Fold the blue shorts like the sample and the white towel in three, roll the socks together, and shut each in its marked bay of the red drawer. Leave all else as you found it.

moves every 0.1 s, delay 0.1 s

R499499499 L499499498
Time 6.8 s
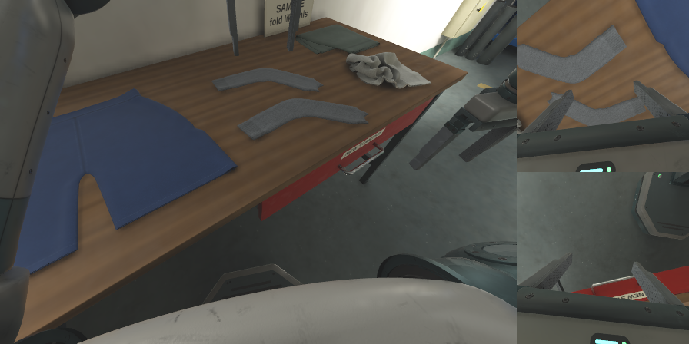C554 R608591322500600500401500483128e653508251 L501554385500600500401500483128e445501322 E489554

R499497499 L499498499
R499494499e500497502 L499494499e503497501
R500489499e500491502 L499489499e503492501
R500483499e500484502 L499483498e502485501
R500477499e500479502 L499477498e503480501
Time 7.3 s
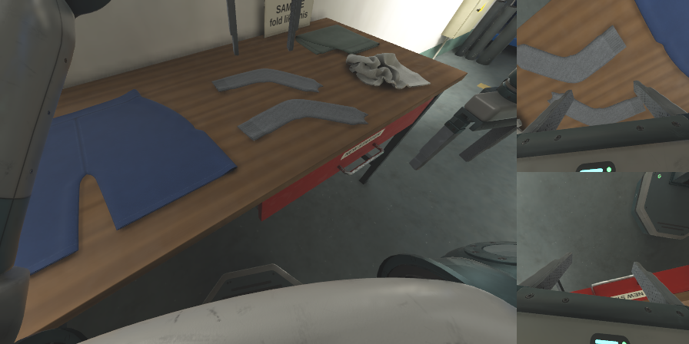C554 R608591322500600500401500483128e653508251 L501554385500600500401500483128e445500322 E489554

R499471499e500475501 L499472498e504476500
R499466499e500474500 L499467499e506474499
R499468499e500474501 L499468499e506474500
R499469499e500474501 L499469499e505474500
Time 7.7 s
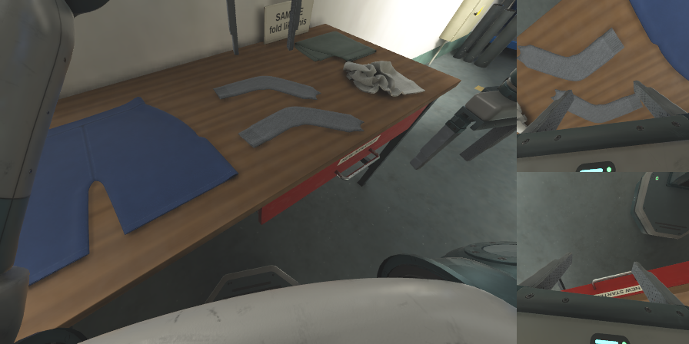C554 R608589322500600500401500483128e653508251 L501552385500600500401500483128e446501322 E489554

R499471499e501474502 L499471498e504475501
R499472499e501475502 L499471498e503475501
R499471498e501474502 L499471498e503475501
R500471498e501474501 L499471499e503474501
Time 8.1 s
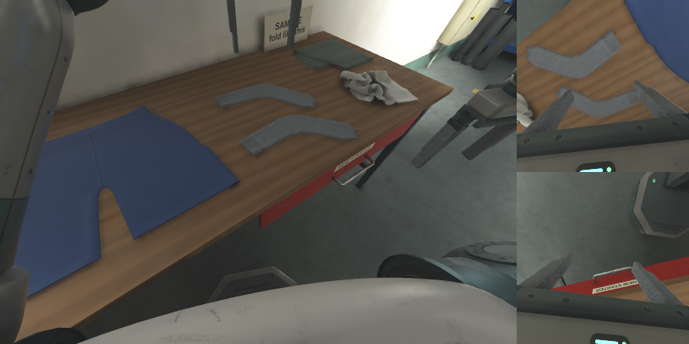C554 R608589322500600500401500483128e653508251 L501552385500600500401500483128e446501322 E489554

R500470499e500472501 L499470499e504473500
R499472499e500473502 L499472499e503474500
R499471499e500474502 L499471498e504474500
R499472499e501475502 L499473498e503475501
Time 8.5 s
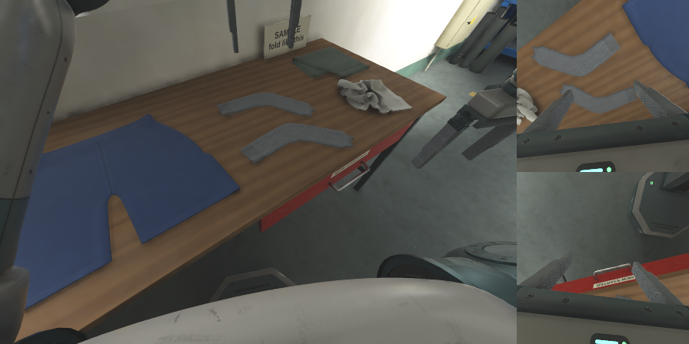C554 R608589322500600500401500483128e653507251 L501552385500600500401500483128e446500321 E489554

R499471499e501474502 L499471498e503475501
R499471499e501474502 L499471498e503474501
R499471499e500473502 L499471498e504474501
R499472499e500474502 L499472499e504475500
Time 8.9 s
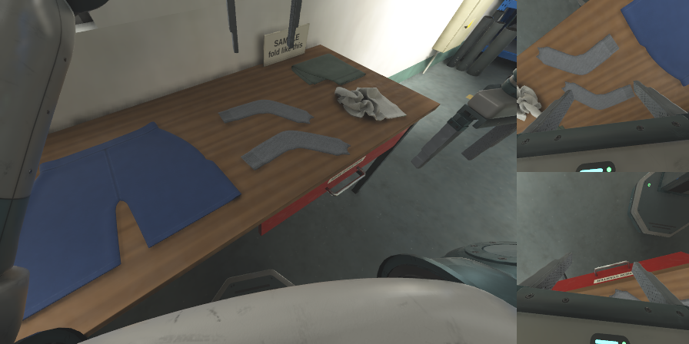C554 R608589322500600500401500483128e653507251 L501552385500600500401500483128e446499321 E489554

R499472498e500475502 L499472499e504475501
R499472498e501474502 L499472498e504475501
R500471498e501474502 L499472498e503475501
R500471499e500473502 L499471498e503474501
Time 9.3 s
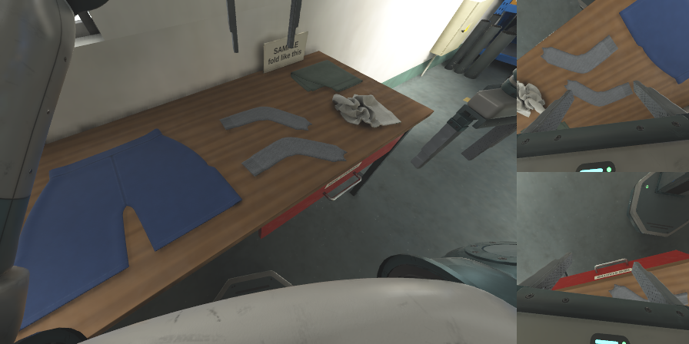C554 R608589321500600500401500483128e653507251 L501552385500600500401500483128e446499321 E489554

R499471499e500473502 L499471498e503474501
R499472499e500474503 L499472498e504474501
R499474499e501475503 L499475498e503476501
R499479499e501477503 L499479499e501478502
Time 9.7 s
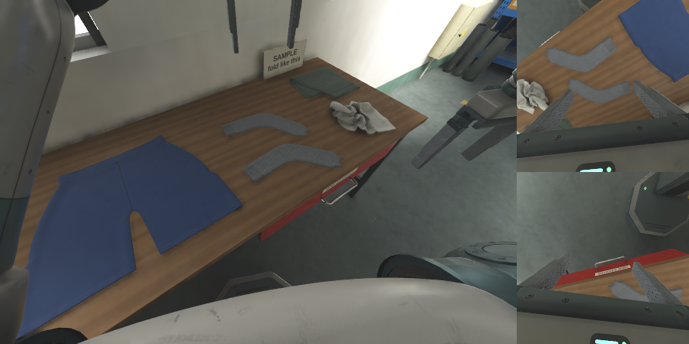C554 R608589321500600500401500483128e653507251 L501552384500600500401500483128e446500321 E489554

R499484499e501484503 L499484499e501484502
hold
hold
L499498498
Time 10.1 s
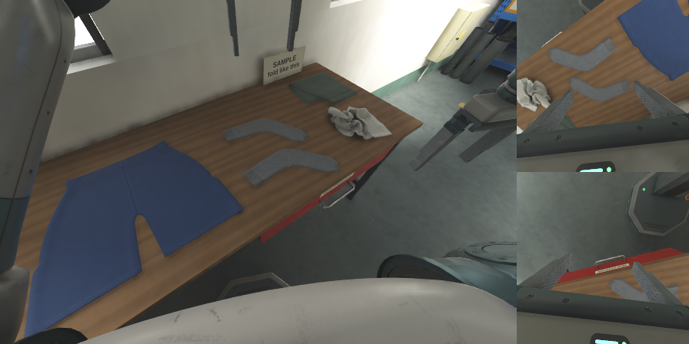C554 R608591322500600500401500483128e653509251 L501554385500600500401500483128e445501322 E489554

hold
hold
E505500
E526500
E557500
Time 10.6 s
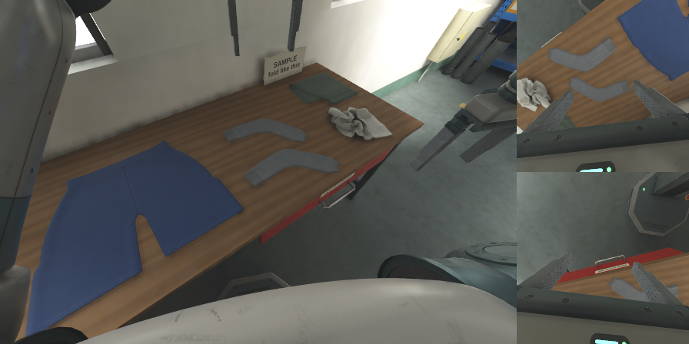C554 R610591319500600500401500486128e654509247 L505554384500600500401500485128e447501323 E491554

E591499
E615499
E623499
E613499
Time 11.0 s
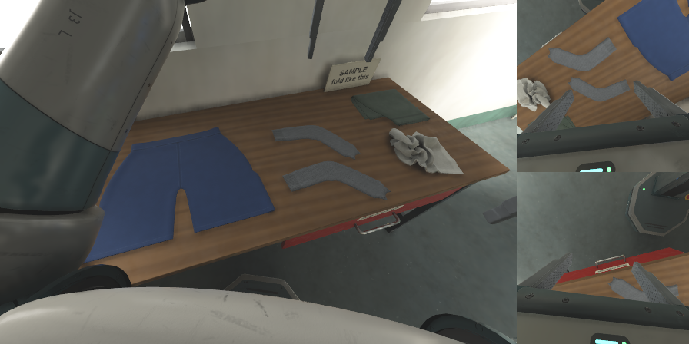C554 R637591256500600500406500533128e643509172 L575554363500600500406500533128e495501335 E518554

E586499
hold
hold
hold
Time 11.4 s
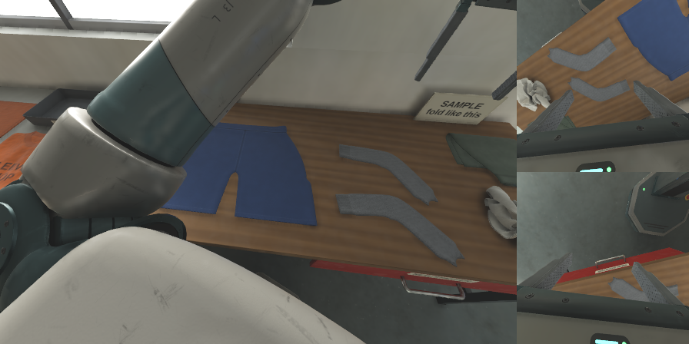C554 R639591224500600500416500554128e625509141 L602554342500600500415500553128e518501333 E532554

hold
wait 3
Re503505500
Re506516497
R498499499e510528496
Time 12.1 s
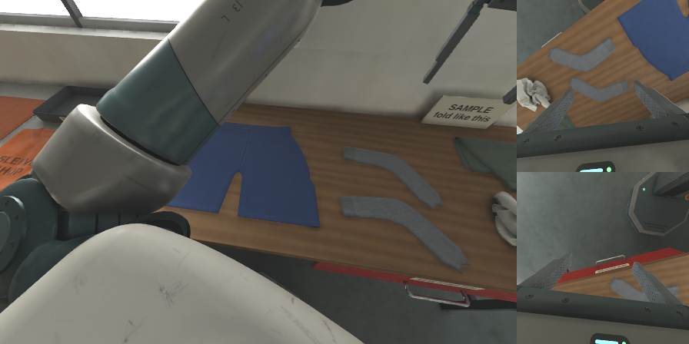C554 R639591222500600500416500554128e625510139 L603554341500600500416500554128e519501332 E532554

Re512536496
Re513537498
Re512535500
Re511532500
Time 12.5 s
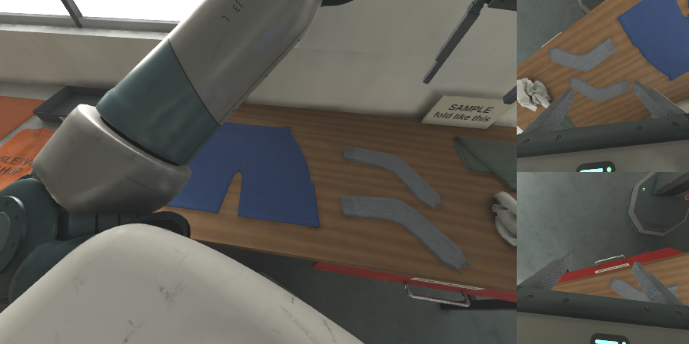C554 R638591222500600500416500554128e628521138 L603554341500600500416500554128e519501333 E532554

Re510530501
Re510528504
Re509526504
Re508524504
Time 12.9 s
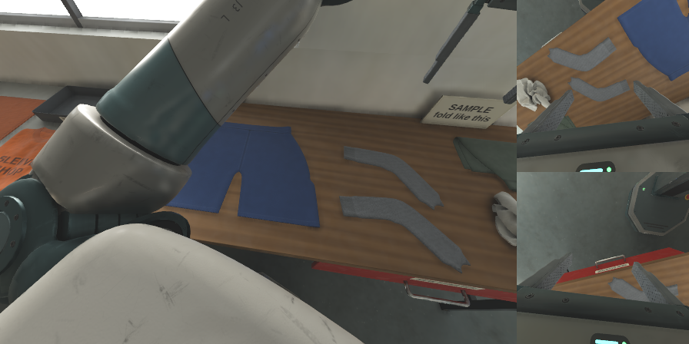C554 R638591222500600500416500554128e631530138 L603554341500600500416500554128e519501333 E532554

Re507521505
Re506518504
Re506517505
Re505515504
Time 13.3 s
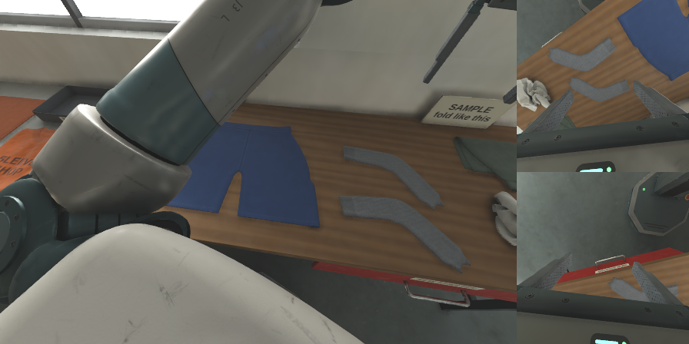C554 R639591222500600500416500554128e632536138 L603554341500600500416500554128e519501332 E532554

Re505515504
hold
Re504511504
Re504512503
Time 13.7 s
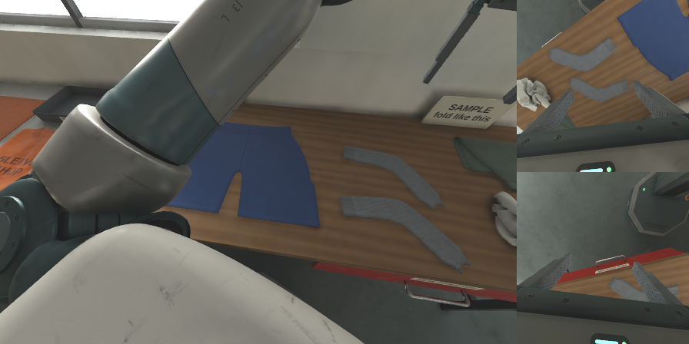C554 R639591222500600500416500554128e633540139 L603554341500600500416500554128e519501333 E532554

hold
Re504511503
hold
Re504510503
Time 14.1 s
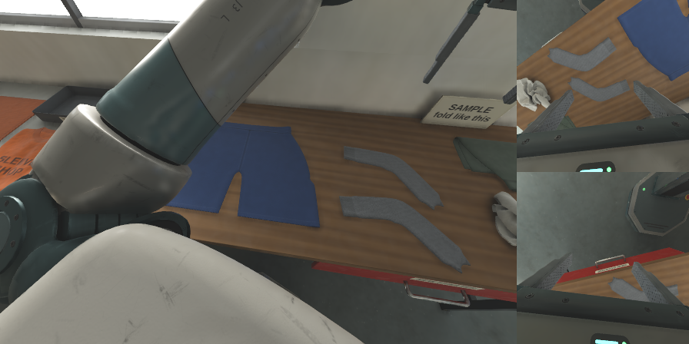C554 R638591222500600500416500554128e634543140 L603554341500600500416500554128e519501333 E532554

hold
Re504508504
hold
Re503509504 Le504503498
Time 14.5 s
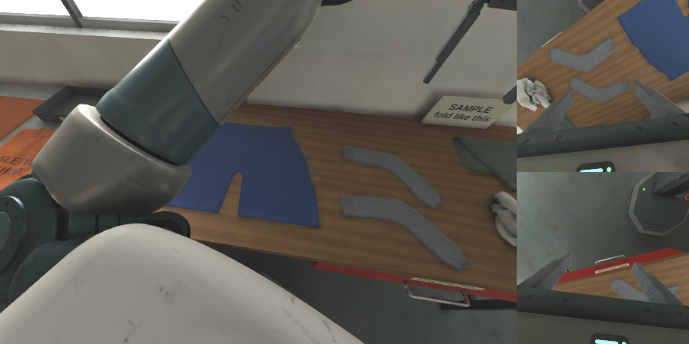C554 R638591222500600500416500554128e635546141 L603554341500600500416500554128e519501332 E532554

hold
R496499503500501500460 L496501502500499500460
R490500509500502500460 L492505506500496500460
R482502519500505500460 L487511514500491500460
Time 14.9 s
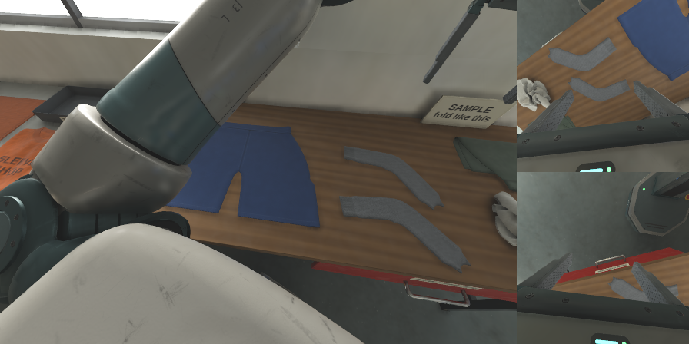C554 R638591223500600500416500555104e636547142 L603554341500600500416500554108e518502333 E532554

R472504530500507499460 L481518521500486499460
R466505539500509500465 L476523527500483500460
R462507543500510500500 L474526530500481500487
R461508543500511500500e524492552 L473526531500480500500
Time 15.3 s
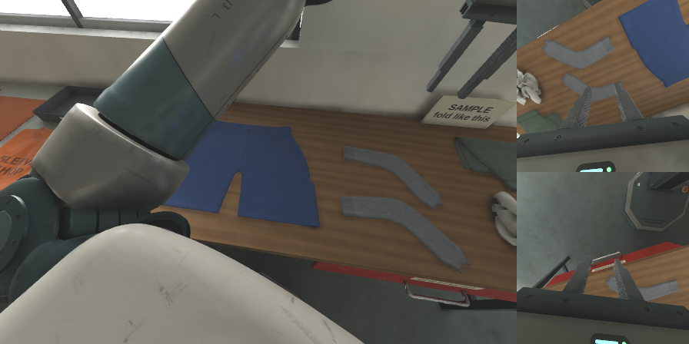C554 R630593233500600500421500561046e643546154 L597560348500600500408500540046e512503341 E532554

R460509542500511500500e523489555 L473527530500480500500
R460509541501511500500 L472527530500480500500
R460509541501511500500 L472528530500480500500e477510520
R460510541501512500500 L472528531500479500500e478509518
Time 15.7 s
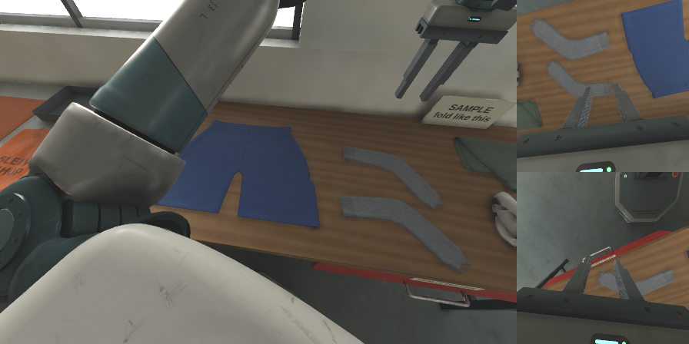C554 R616596249501600500431501572046e651542173 L588571360500600500401500515046e503506349 E532554

R460512541500512501500 L472529531500479500500
R460513540500512501500 L471530532500479500500
R460513540500512501500 L471530532500479500500
R460514539501512500500 L471530531500478500500
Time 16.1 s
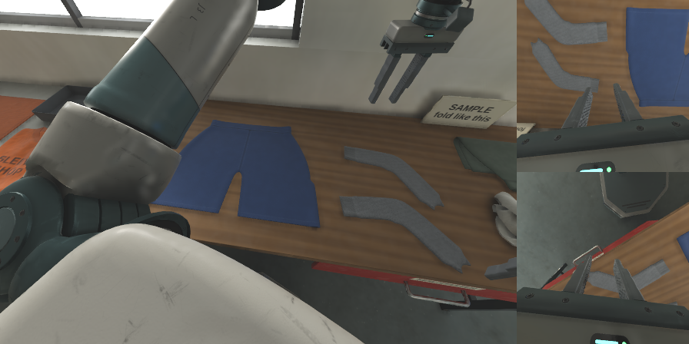C554 R605600261500600499440501580046e655540196 L581580369500600500400500494046e495509356 E532554

R461514538501512500500e497500569 L471530530500478499500
R461515537501512500500e494501567 L471530530501478499500
R462515535501512500500e491502564 L470531530501479500500
R461516535501512500500e488506564 L470532531500479500500
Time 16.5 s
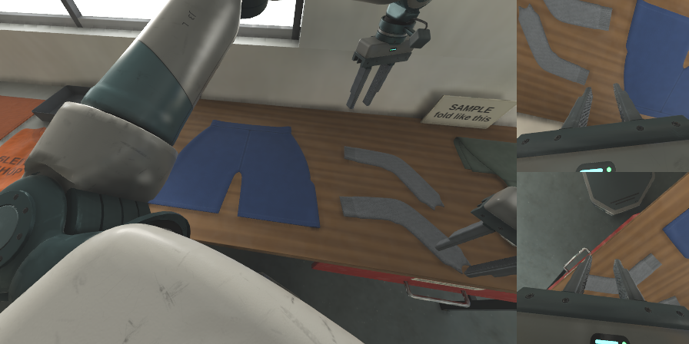C554 R593605273501600499452501587046e654540219 L572590379500600500405500469046e487514361 E532554

R462517534500513500500e486506561 L470532530500478500500
R462518534500513501500e483508559 L470533531500478500500
R462519534500514501500e480511557 L469534530500478500500
R462519533501514500500 L469533531500478500500
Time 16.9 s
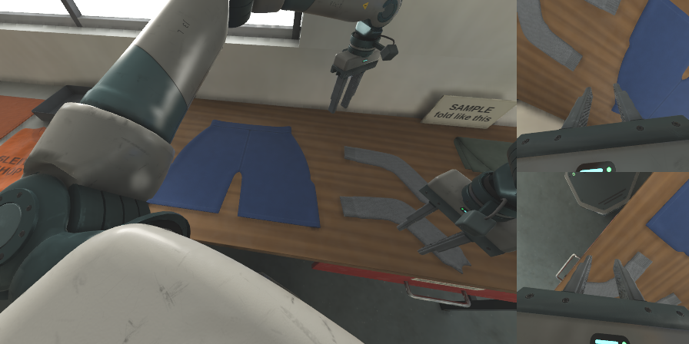C554 R581611285500600499465501594046e649542239 L562601390500600500416500446046e481519365 E532554

R462521532501514500500 L469534530501478500500
R463523531501513500500 L470534530501479500500
R464524530501513500500 L470533529501479500500
R465525529501514500500 L470534529500479500500e490520507
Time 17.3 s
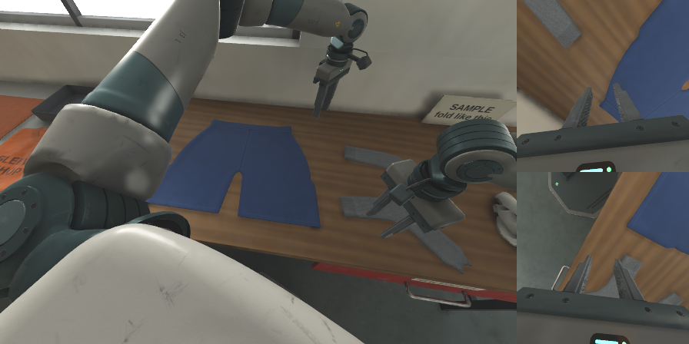C554 R569618296500600499480501598046e641548257 L553613400500600500432500427046e475525368 E532554

R465525529501514500500 L470534529500478500500
R466526527501514500500 L470535529500478500500
R466527526501514500500 L470535528501478500500
R467528525501514500500 L470535527501478500500
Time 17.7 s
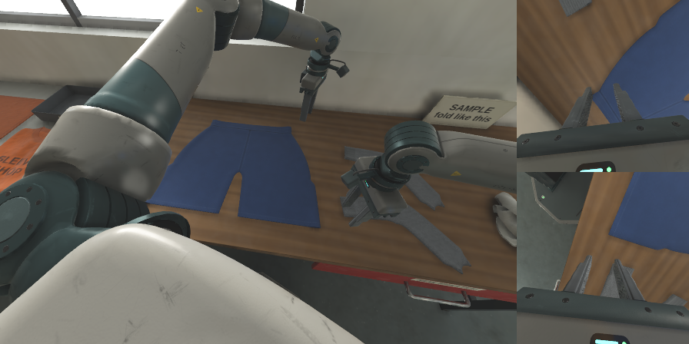C554 R558628306501600499497501600046e632555270 L543625410500600500452500412046e472532371 E532554

R467528525501513501500 L470534527501478500500
R470527522501512501500 L472532524500480500500
R475523517501510500500 L476527520500483500500
R483516511501508500500 L483519514501488500500
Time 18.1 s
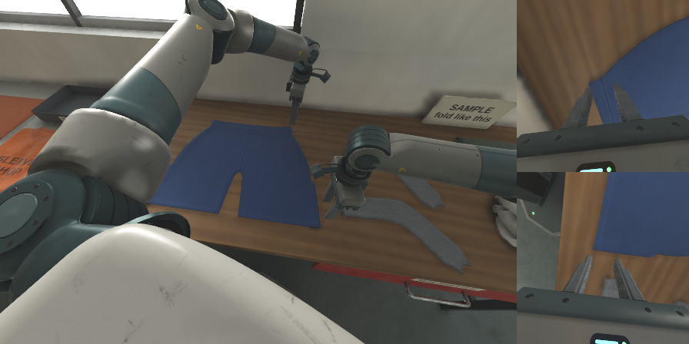C554 R547638315500600499513501599046e622563279 L533638420500600499477499403046e469540372 E532554

R490508506 L491510507
hold
hold
L501498498500500500500
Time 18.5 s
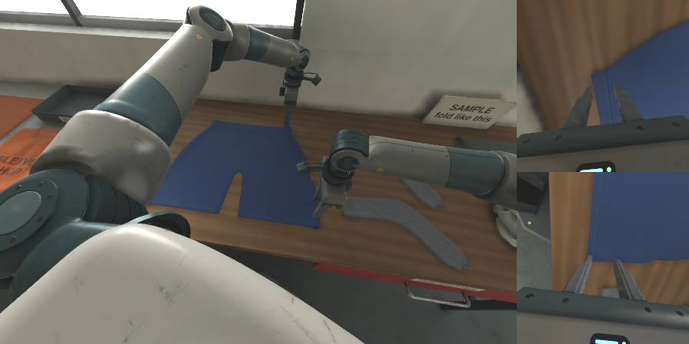C554 R544640317500600500517500599046e620565281 L531641422500600500483500401046e468542372 E532554

hold
hold
hold
hold
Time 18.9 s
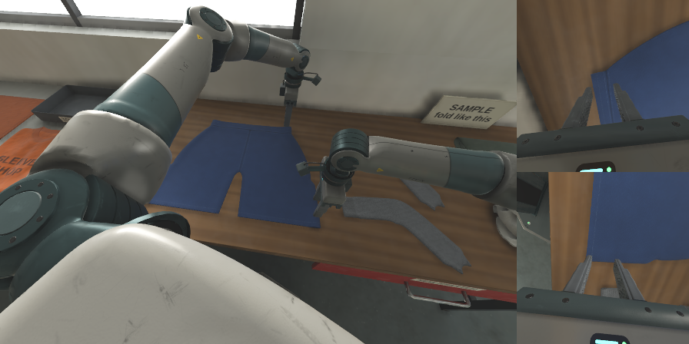C554 R544640317500600500517500599046e620565281 L531641422500600500483500401046e468542372 E532554

R501499498 L500498498
R501499497 L500497497
hold
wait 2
R500500499 L500500498
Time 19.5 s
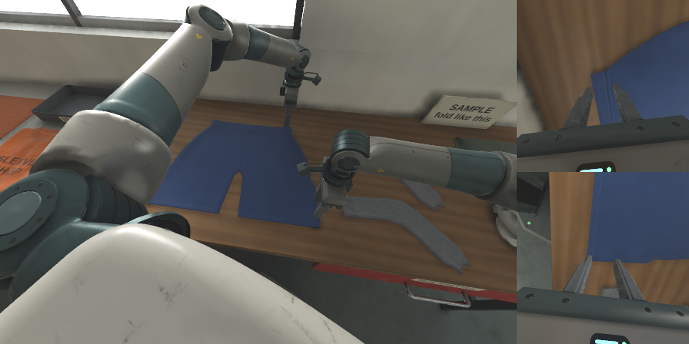C554 R544640317500600500517500599046e620565280 L531640422500600500483500401046e468542372 E532554

R500507498 L501507496
R501516497e500509498 L502515495
R501523496e501511497 L502522493
R502526496e501514496 L502525493
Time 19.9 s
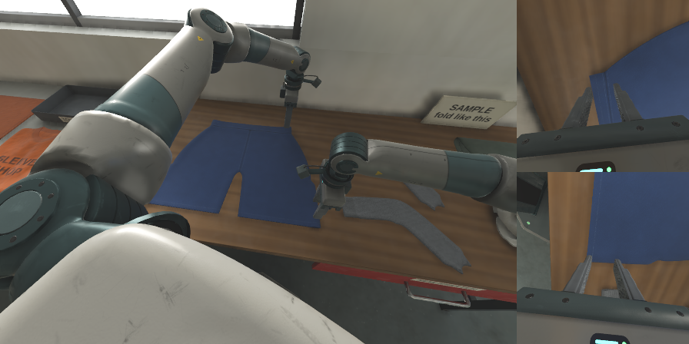C554 R545644316500600500517500599046e620567280 L531644421500600500483500401046e469544372 E532554

R502526496 L502526493
R502524496 L502523493
R501517497 L502516495
L501508497
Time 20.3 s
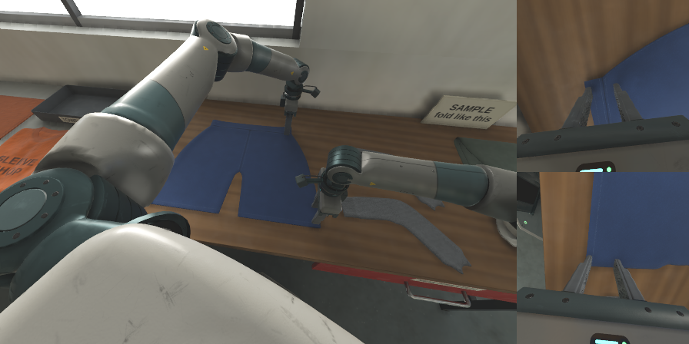C554 R545653315500600500517500599046e620571279 L532652419500600500483500401046e470549372 E532554

hold
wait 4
L500499498
R500501499 L500500498
R500502499 L500501498
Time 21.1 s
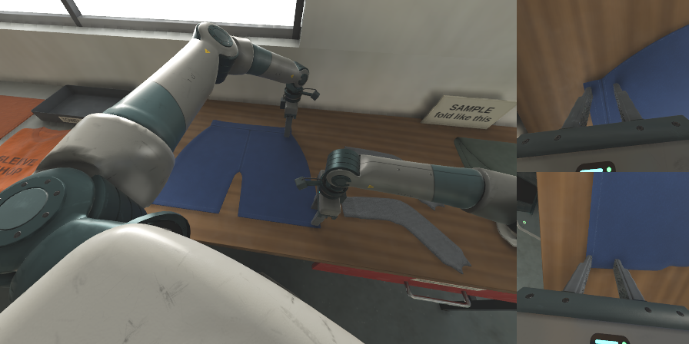C554 R545653315500600500517500599046e620572279 L532653419500600500483500401046e470549372 E532554

R500503498 L500502498
R500503499 L500503499
L500503499
R500502499 L500503499
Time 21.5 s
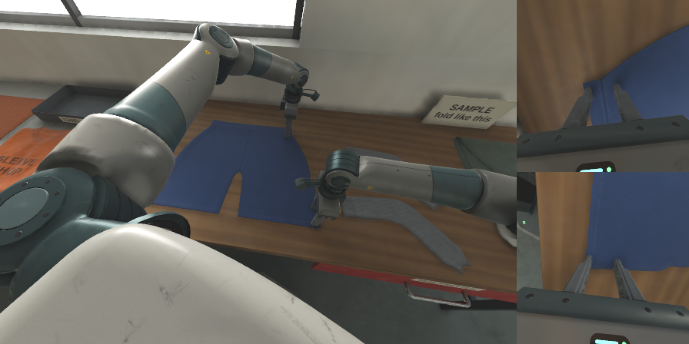C554 R545655315500600500517500599046e620573279 L532655419500600500483500401046e470550372 E532554

R500502499 L500503498
R500503498
R500503499 L500501498
hold
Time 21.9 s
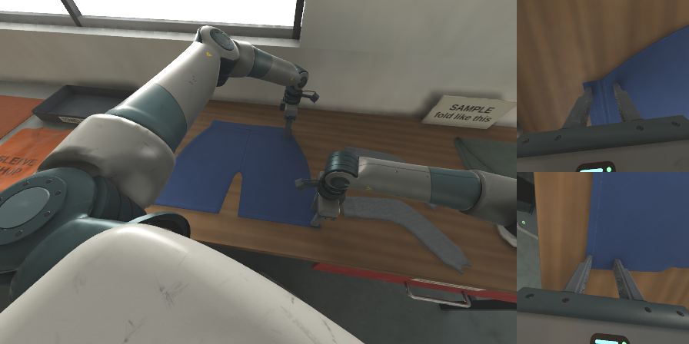C554 R545655315500600500517500599046e620573278 L532656419500600500483500401046e471551372 E532554

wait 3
R500500499 L500500498
R500501499 L500501498
hold
R500501499
R500501499 L500502498
hold
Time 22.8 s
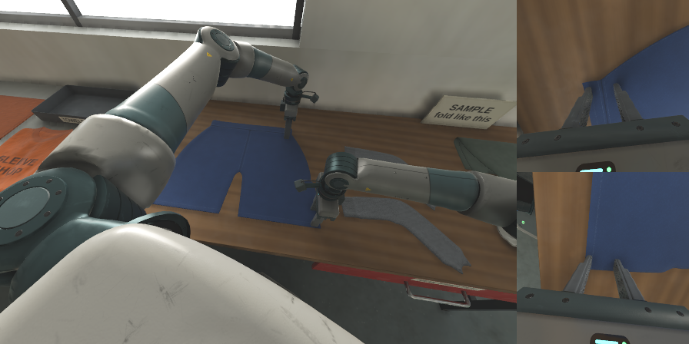C554 R545656315500600500517500599046e620574279 L532656419500600501483501401046e471551372 E532554

R500502499
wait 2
R500501499500500500490 L500501498499500500490
R500502499500500500490 L500502498499500500490
R500502499500500500490 L500502498499500500490
R500501499500500500490 L499502498500500500490
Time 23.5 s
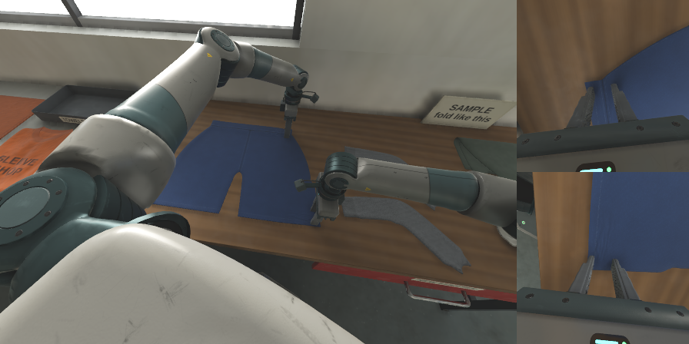C554 R545656316500600500517500599037e620574279 L532656419500600500483500401035e471552372 E532554

R500501499500500500490 L499502498500500500490
R500502499500500500490 L499501498500500500490
R500502499500500500490 L499502498499500500490
R501502498500500500491 L499502499499500500491
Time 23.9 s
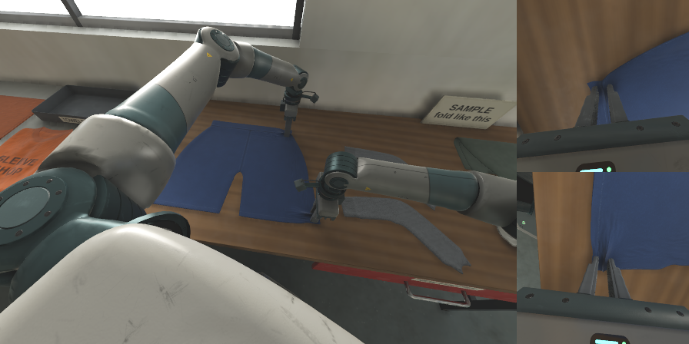C554 R545656316500600500517500599017e620574279 L532656419500600500483500401017e471551372 E532554

R501501498500500500491 L499502499500500500491
R501502497500500500495 L499502499500500500495
L499501499
hold
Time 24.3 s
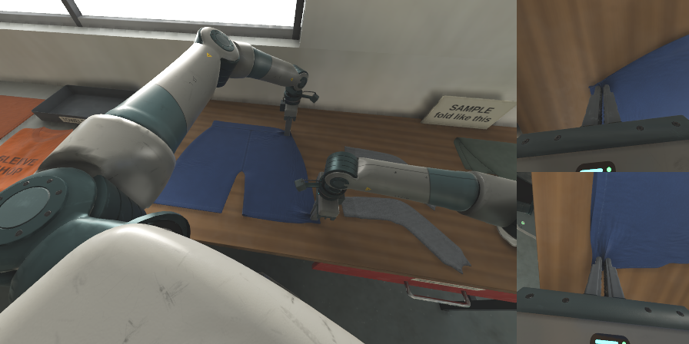C554 R545656316500600501517500599006e620574279 L532656419500600500483500401004e471551372 E532554

hold
L499502500
R500502497499500500490
hold
R500503497
hold
L499501500
R501502497
L499502500
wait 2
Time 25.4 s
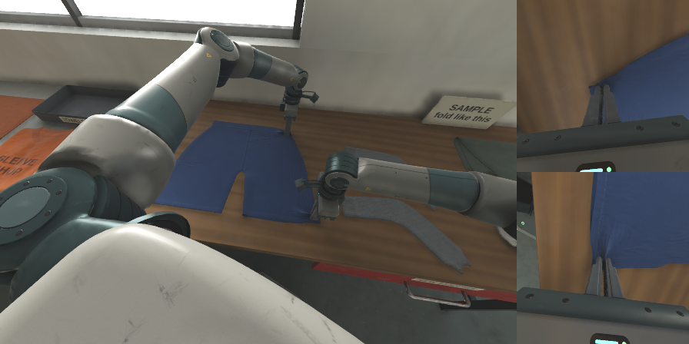C554 R545656316500600500517500598005e620574278 L532656419500600500483500401004e471552372 E532554

hold
L499501500
hold
L499502500
R500503497
hold
R500502497
L499501500
hold
L499502500
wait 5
R501503497
hold
R500502497
hold
hold
hold
L499501500
hold
R501503497
L499502500
R501502497
hold
hold
hold
hold
R500503497
hold
R500502497 L499501500
hold
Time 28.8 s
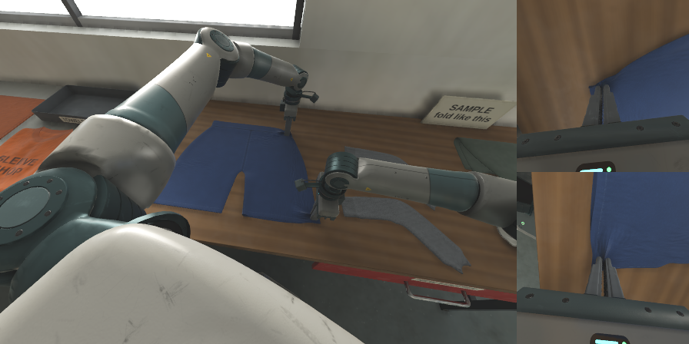C554 R545656316500600500517500598005e620574278 L532656419500600500483500401004e471552372 E532554

L499502500
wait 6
R500496498 L499496500
R500489498499500499500 L498490500
R498477499 L496481500501500499500
R496467500499500498500 L494473500501500498500
R494461500 L491468500
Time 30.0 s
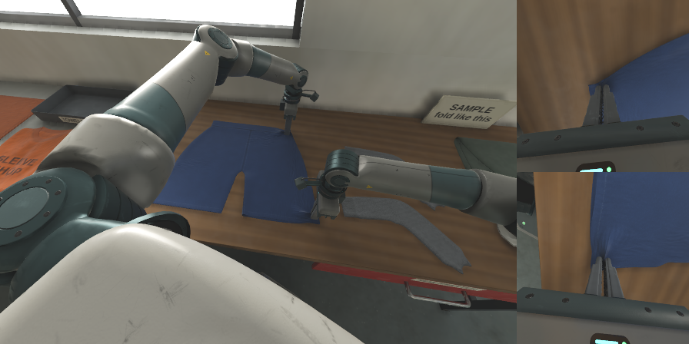C554 R545652316500600500517500598005e619570279 L531653418501600499483500402004e467548372 E532554

R492460500500499497500 L489467500500499498500
R491460500 L487467501500499498500
R490461501499500498500 L487467501500500497500
R489461502499500498500 L485468502500500497500
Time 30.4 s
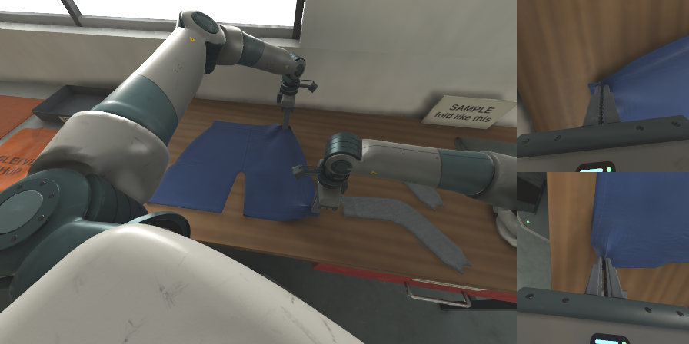C554 R542638317503600500517500599005e617562284 L528642419504600499483500401003e460541374 E532554

R487462502499500498500 L484468502500500497500
R485462502 L481468502500500497500
R483463501499500498500 L479468503500500496500
R482464502 L477470503499500496500
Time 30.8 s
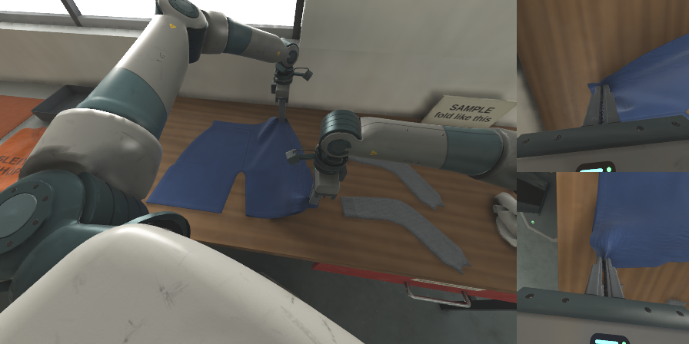C554 R538627318505600499517500599005e612554288 L523633420507600499483500402003e451536374 E532554

R480465502 L475471503499499496500e473487498
R478466502500500499500 L473474504499499496500
R477467502500500499500 L472475504500500496500
R476468502500500498500 L471478504500500496500
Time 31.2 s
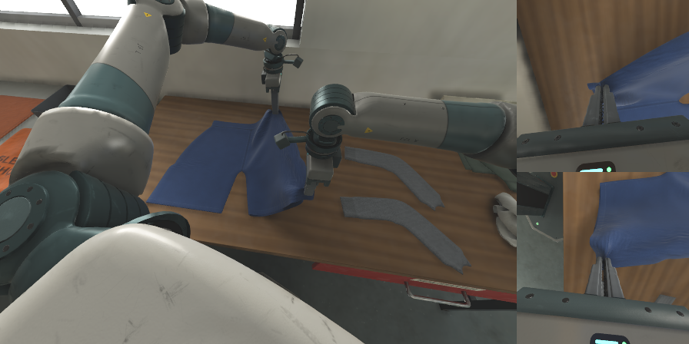C554 R530614319506600498517500599005e606546293 L514624421512599498483500401003e440531373 E532554

R475469503 L471480504500500497500
R473470503 L469483504500500497500
R472472504 L468484504500500497500
R470473504500500499500 L467485504500500497500
